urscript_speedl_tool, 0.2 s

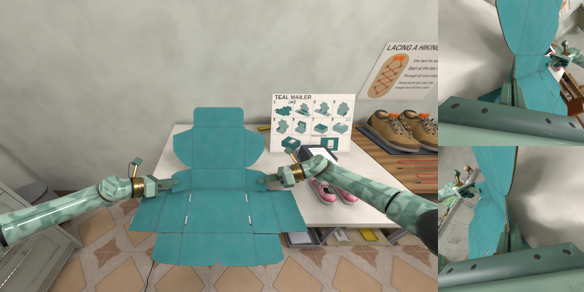R 167 493 410, -88 47 12, 37 50 78, 3. L -169 481 395, 76 40 51, 65 -41 -64, 2. Base. Head 0 38. Camera 1395, 0 61 79, 100 0 0

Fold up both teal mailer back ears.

speedl(in_tool([0.000, 0.000, 0.000, 0.00, 0.00, 0.00]), a=5) # right
rq_move(255) # right
speedl(in_tool([0.000, 0.000, 0.000, 0.00, 0.00, 0.00]), a=5) # left
rq_move(255) # left
set_base([0.000, 0.000, 0.00])
set_head([0.00, 0.00])
